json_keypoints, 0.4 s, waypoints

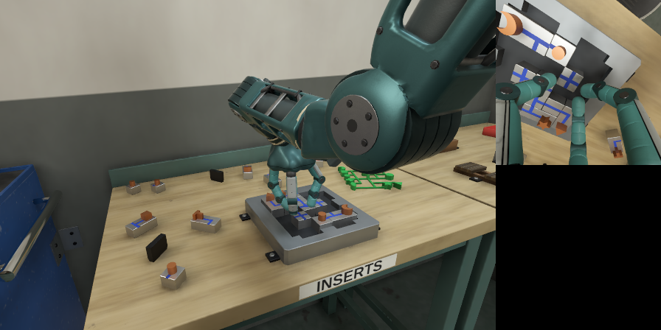R 489 4 72, -1 -6 -100, -9 99 -6, 28, tips 0 -42 153, 11 6 149, -11 6 150. Base. Camera 15 224 366, 90 -24 -36, -27 -96 -5
{"arm": {"points": [490.9, 10.8, 192.2, 491.7, -20.1, 73.8, 487.2, 27.6, 71.0], "thumb": [0.0, -42.0, 152.8], "index": [10.8, 6.3, 149.4], "middle": [-10.7, 6.2, 149.6]}, "base": [0.0, 0.0, 0.000]}

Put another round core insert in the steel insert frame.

{"arm": {"points": [480.9, 49.7, 206.1, 486.2, 15.0, 87.5, 473.3, 72.9, 84.9], "thumb": [0.0, -38.7, 152.8], "index": [15.7, 8.9, 152.3], "middle": [-15.6, 8.8, 152.4]}, "base": [0.2, 0.0, 0.000]}
